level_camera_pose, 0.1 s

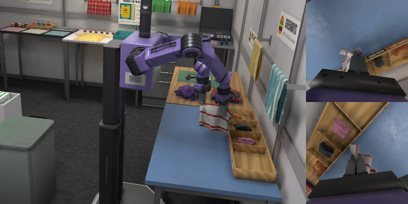R 424 722 1690, 16 99 4, -68 14 -72, 7. L 318 703 1794, 11 99 8, 69 -13 71, 2. Base. Camera 1709, 2 37 93, 100 -6 0
R606681673516599504432514428007 L579676698511599508569487571002 B500500500

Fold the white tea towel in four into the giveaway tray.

R608680670519598503425517437005 L585675699514599508576484563003
